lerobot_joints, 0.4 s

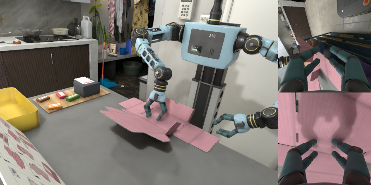R joints 85 20 -113 92 69 -59 -26, 489 -31 842, 24 6 -97, -30 95 -1, 35, tips 19 -27 131, 19 25 130, -19 27 131, -19 -27 131. L joints 5 82 -44 104 140 -50 -120, 342 250 851, 5 -81 -58, 16 58 -80, 25, tips 18 21 131, 19 -20 131, -19 -20 131, -19 21 131. Torso joints 730. Base. Camera 1186 432 1334, -71 -58 -40, -66 75 8
{"right_j1.pos": 85.0, "right_j2.pos": 19.8, "right_j3.pos": -112.9, "right_j4.pos": 92.2, "right_j5.pos": 69.3, "right_j6.pos": -59.2, "right_j7.pos": -26.4, "right_grip.pos": 32, "right_thumb_x.pos": 18.9, "right_thumb_y.pos": -26.7, "right_thumb_z.pos": 130.8, "right_index_x.pos": 18.6, "right_index_y.pos": 25.0, "right_index_z.pos": 130.0, "right_middle_x.pos": -18.6, "right_middle_y.pos": 26.8, "right_middle_z.pos": 130.6, "right_ring_x.pos": -18.6, "right_ring_y.pos": -26.9, "right_ring_z.pos": 130.6, "left_j1.pos": 5.1, "left_j2.pos": 81.8, "left_j3.pos": -44.2, "left_j4.pos": 104.1, "left_j5.pos": 139.6, "left_j6.pos": -49.7, "left_j7.pos": -119.7, "left_grip.pos": 22, "left_thumb_x.pos": 18.5, "left_thumb_y.pos": 20.6, "left_thumb_z.pos": 131.1, "left_index_x.pos": 18.6, "left_index_y.pos": -20.3, "left_index_z.pos": 131.1, "left_middle_x.pos": -18.6, "left_middle_y.pos": -20.1, "left_middle_z.pos": 131.4, "left_ring_x.pos": -18.6, "left_ring_y.pos": 20.7, "left_ring_z.pos": 131.3, "t1.pos": 729.6, "forward.pos": 0.0, "left.pos": 0.0, "turn_left.pos": 0.0}

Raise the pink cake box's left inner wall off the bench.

{"right_j1.pos": 84.6, "right_j2.pos": 19.8, "right_j3.pos": -113.1, "right_j4.pos": 92.1, "right_j5.pos": 68.8, "right_j6.pos": -58.6, "right_j7.pos": -26.1, "right_grip.pos": 34, "right_thumb_x.pos": 18.8, "right_thumb_y.pos": -27.2, "right_thumb_z.pos": 130.6, "right_index_x.pos": 18.6, "right_index_y.pos": 27.3, "right_index_z.pos": 130.7, "right_middle_x.pos": -18.6, "right_middle_y.pos": 27.0, "right_middle_z.pos": 130.6, "right_ring_x.pos": -18.6, "right_ring_y.pos": -26.6, "right_ring_z.pos": 130.7, "left_j1.pos": 10.5, "left_j2.pos": 71.0, "left_j3.pos": -45.3, "left_j4.pos": 93.5, "left_j5.pos": 131.7, "left_j6.pos": -54.9, "left_j7.pos": -116.8, "left_grip.pos": 22, "left_thumb_x.pos": 18.9, "left_thumb_y.pos": 20.5, "left_thumb_z.pos": 131.1, "left_index_x.pos": 18.6, "left_index_y.pos": -20.2, "left_index_z.pos": 131.2, "left_middle_x.pos": -18.6, "left_middle_y.pos": -20.1, "left_middle_z.pos": 131.4, "left_ring_x.pos": -18.6, "left_ring_y.pos": 20.1, "left_ring_z.pos": 131.5, "t1.pos": 729.3, "forward.pos": -0.1, "left.pos": 0.0, "turn_left.pos": 0.0}
